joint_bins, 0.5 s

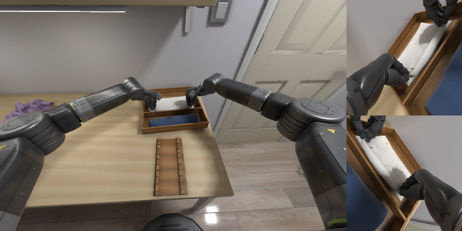R joints 96 29 -95 64 84 -43 7, 705 -136 33, 5 1 -100, 86 51 4, 0, tips 15 40 125, 21 53 126, 4 49 127, -12 47 122, -28 49 110. L joints 91 24 -86 71 61 -53 33, 687 79 32, 5 0 -100, -93 36 -4, 0, tips 14 -38 125, 23 -50 126, 3 -50 126, -12 -47 122, -28 -49 109. Torso joints 177. Base. Head -3 36. Camera 169 -5 498, 69 -4 -72, -5 -100 1

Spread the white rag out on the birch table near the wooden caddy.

125 116 135 103 140 123 108 0 128 128 128 128 128 128 128 128 128 128 128 128 128 128 128 128 120 131 109 135 131 114 0 128 128 128 128 128 128 128 128 128 128 128 128 128 128 128 128 128 128 128 128 128
